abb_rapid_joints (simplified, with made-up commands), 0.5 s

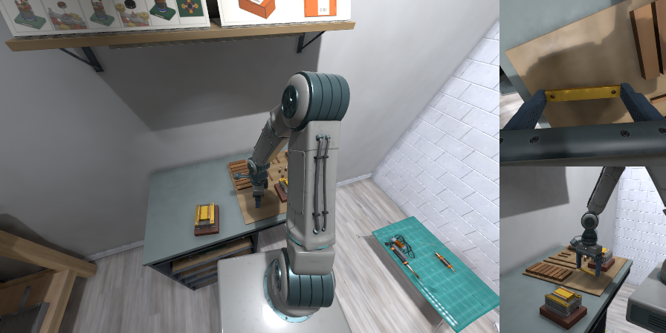R joints 11 30 17 131 -23 22 -57, 432 29 66, 0 0 -100, 99 -13 0, 98. Torso joints 587. Base. Camera 2 137 748, 67 -11 -73, -17 -99 0
MoveAbsJ [10.6,29.5,17.2,131.1,-23.0,21.9,-56.8], v10, fine, tool0;
g_MoveTo 97.8;
Set_torso [587.5];
Set_base [0.0,0.0,0.0];

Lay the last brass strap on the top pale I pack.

MoveAbsJ [18.5,22.4,17.3,130.8,-13.5,28.5,-52.9], v150, fine, tool0;
g_MoveTo 94.8;
